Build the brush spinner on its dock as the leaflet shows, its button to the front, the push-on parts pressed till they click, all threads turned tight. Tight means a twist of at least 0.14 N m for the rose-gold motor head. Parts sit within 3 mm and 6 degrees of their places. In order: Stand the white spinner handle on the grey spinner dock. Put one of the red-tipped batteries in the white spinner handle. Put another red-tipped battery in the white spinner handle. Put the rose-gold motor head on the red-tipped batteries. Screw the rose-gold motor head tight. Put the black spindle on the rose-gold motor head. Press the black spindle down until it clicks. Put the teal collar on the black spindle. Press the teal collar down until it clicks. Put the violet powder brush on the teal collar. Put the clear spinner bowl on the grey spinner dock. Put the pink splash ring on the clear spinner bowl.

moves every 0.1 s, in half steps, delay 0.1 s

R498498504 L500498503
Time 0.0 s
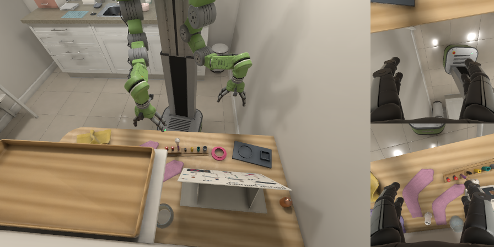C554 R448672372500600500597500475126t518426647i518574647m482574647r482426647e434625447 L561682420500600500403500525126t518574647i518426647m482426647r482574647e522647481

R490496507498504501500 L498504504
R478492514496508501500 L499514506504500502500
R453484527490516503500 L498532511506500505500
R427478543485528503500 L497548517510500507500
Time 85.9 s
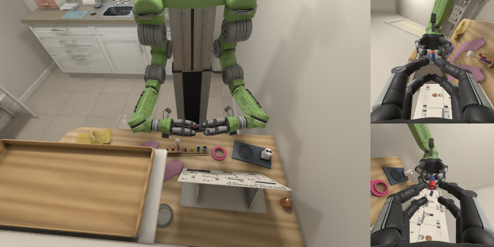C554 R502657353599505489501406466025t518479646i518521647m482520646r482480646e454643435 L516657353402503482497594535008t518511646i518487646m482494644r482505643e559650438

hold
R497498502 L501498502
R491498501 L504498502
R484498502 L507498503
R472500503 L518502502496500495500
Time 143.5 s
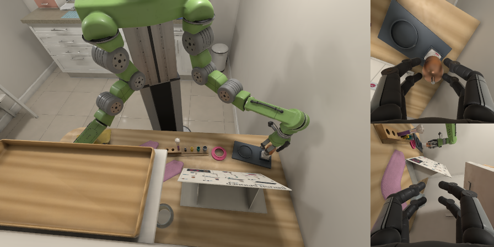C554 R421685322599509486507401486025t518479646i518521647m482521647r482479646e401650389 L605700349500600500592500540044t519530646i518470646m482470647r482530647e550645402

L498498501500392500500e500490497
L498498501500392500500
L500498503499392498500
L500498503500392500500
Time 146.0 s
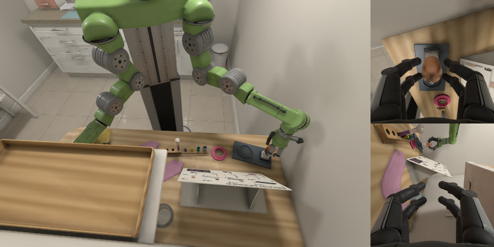C554 R421685322599509486507401486025t518479646i518521647m482521647r482479646e401649389 L605700349499600500466500406044t519530646i518470646m482471647r482530647e550631402

Lt500489500i500511500m500511500r500489500
Lt500494499i500509499m500509498r500491498
Lt500488495i500518493m500519492r500481492
Lt500481491i500527487m500529486r500472487
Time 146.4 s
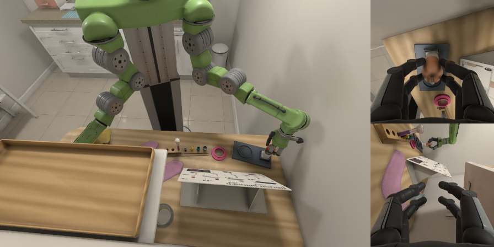C554 R421685322599509486507401486025t518479646i518521647m482521647r482479646e401649389 L605700349499600500466500406024t519520646i518480646m482480646r482520646e550631402

L500498503t500484493i500523490m500525489r500476490
Lt499487495i500519493m500521492r500480492
Lm500520492
hold
Re499498498 L498496501500510500500i500519492e500512497
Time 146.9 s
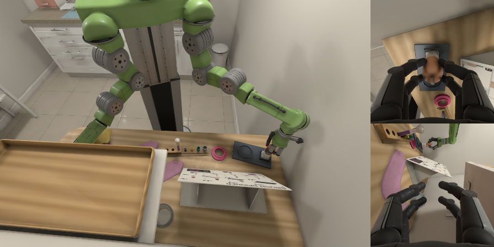C554 R421685322599509486507401486025t518479646i518521647m482521647r482479646e401649389 L605700349499600500466500406020t519518645i518482645m482482645r482519645e550631402

L498498501500532500500
L498498501500560500500
L498498501500588500500
L498498501500606500500t500486494i500520491m500522490r500478490
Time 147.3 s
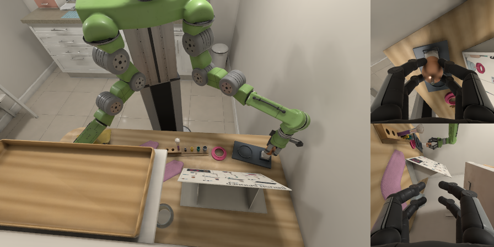C554 R421685322599509486507401486025t518479646i518521647m482521647r482479646e401649389 L605700349499600500439500421020t519518645i518482645m482482645r482519645e550633402

L500498503500612500500t500484493i500524489m500525488r500475488
L500498500498614501500t500482492i500527487m500529486r500472486
L500498500498614501500t499481491i500528486m500530485r500470485
L498498501500614500500
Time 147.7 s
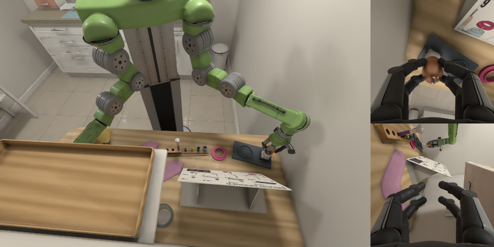C554 R421685322599509486507401486025t518479646i518521647m482521647r482479646e401649389 L605701349499600500401499490019t519517645i518482645m482482645r482518645e550636402

L498498501500614500500
L498498501500612500500
L498498501498614501500
L498500501498614501500
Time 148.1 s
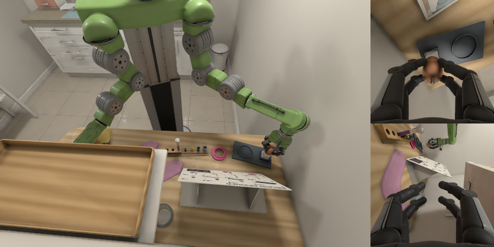C554 R421685322599509486507401486025t518479646i518521647m482521647r482479646e401649389 L605701349500600501425499566019t519517645i518483645m482482645r482518645e550640402

L498498501500614500500
L498498501500614500500
L498498501500614500500
L498498501500614500500
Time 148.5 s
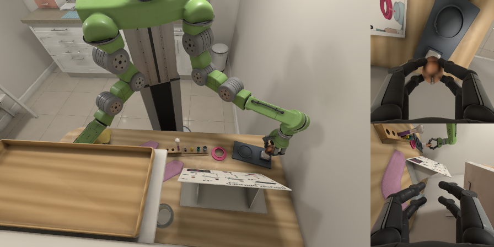C554 R421685322599509486507401486025t518479646i518521647m482521647r482479646e401649389 L605701349500600501498499600019t519517645i518483645m482482645r482518645e550643402

L498498501500614500500
L498498501498614501500
L498498501498614501500
L498498501500614500500
